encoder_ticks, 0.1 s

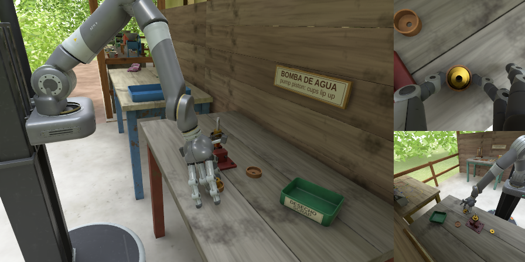R joints 8 42 -35 120 93 22 -3, 508 -352 844, 33 -26 -91, -61 -79 1, 54, tips 0 -41 176, 30 103 172, 0 36 178, -30 104 171. Torso joints 762. Camera 184 -966 1334, 36 85 -40, 92 -38 1
2133,2525,1648,3418,3109,2300,2016,54,0,-41,176,30,103,172,0,36,178,-30,104,171,762

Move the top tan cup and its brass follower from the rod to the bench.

2135,2525,1648,3419,3115,2304,2014,56,0,-42,176,30,103,172,0,38,178,-30,104,172,762
